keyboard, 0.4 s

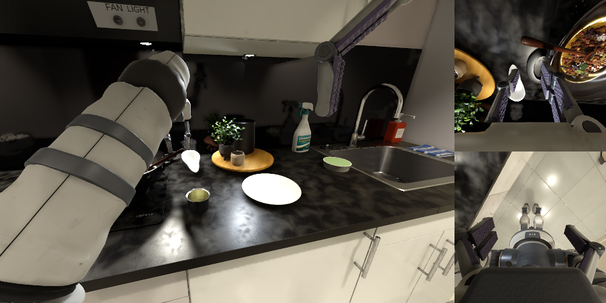R 151 25 139, 0 100 0, 81 0 -59, 120. L -164 183 571, -7 98 19, -94 0 -35, 43. Camera 343, 0 34 94, 100 0 0

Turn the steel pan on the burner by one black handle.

L> a1 f2 w1 x1
